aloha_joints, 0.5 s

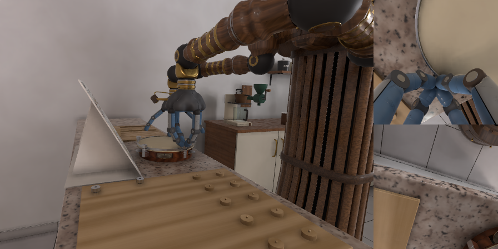R joints 76 88 -100 132 82 -82 -7, 497 -342 909, 2 3 -100, 45 89 4, 195, tips 0 -137 159, 138 0 162, 0 138 161, -138 0 162. L joints 24 92 -97 111 89 -83 -170, 575 -21 942, 0 0 -100, 23 -97 0, 5, tips 0 13 175, 13 0 175, 0 -12 176, -13 0 175. Torso joints 292. Base. Camera 864 655 1121, -39 -91 -16, -92 39 3
[0.421, 1.605, -1.695, 1.930, 1.559, -1.441, -2.972, 0.03, 0.000, 0.013, 0.175, 0.013, 0.000, 0.175, 0.000, -0.012, 0.176, -0.013, 0.000, 0.175, 1.334, 1.531, -1.751, 2.295, 1.424, -1.426, -0.126, 1.00, 0.000, -0.137, 0.159, 0.138, 0.000, 0.162, 0.000, 0.138, 0.161, -0.138, 0.000, 0.162, 0.292, 0.000, 0.000, 0.000]

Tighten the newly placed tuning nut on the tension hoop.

[0.417, 1.612, -1.699, 1.928, 1.566, -1.437, -2.751, 0.13, 0.000, 0.023, 0.179, 0.023, 0.000, 0.179, 0.000, -0.024, 0.179, -0.023, 0.000, 0.179, 1.309, 1.533, -1.755, 2.289, 1.421, -1.457, -0.107, 1.00, 0.000, -0.138, 0.159, 0.139, 0.000, 0.162, 0.000, 0.132, 0.166, -0.138, 0.000, 0.162, 0.290, 0.000, 0.000, 0.000]
